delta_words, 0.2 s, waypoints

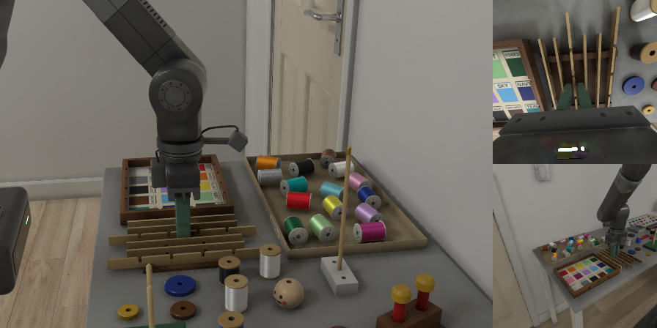R -94 442 817, 0 100 0, 17 0 -98, 13. Base. Camera 471, 0 38 93, 100 -1 0

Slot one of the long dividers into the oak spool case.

R left 1 down 6 near 1 close 13 B499500500
